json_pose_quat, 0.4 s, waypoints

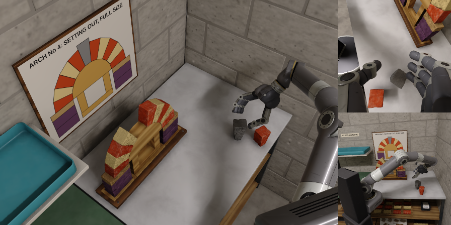R 608 -199 214, 2 67 -74, 98 12 14, 65, tips 0 -45 175, 30 44 178, 0 43 178, -30 43 178. Base. Camera -118 476 1376, 59 -25 -77, -40 -92 -1
{"arm": {"position": [0.608, -0.199, 0.214], "rotation": [0.222, -0.599, -0.716, -0.282], "gripper": 0.065, "thumb": [0.000, -0.045, 0.175], "index": [0.030, 0.044, 0.178], "middle": [0.000, 0.043, 0.178], "ring": [-0.030, 0.043, 0.178]}, "base": [0.000, 0.000, 0.000]}

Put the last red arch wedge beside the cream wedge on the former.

{"arm": {"position": [0.578, -0.304, 0.122], "rotation": [0.303, -0.603, -0.662, -0.327]}}
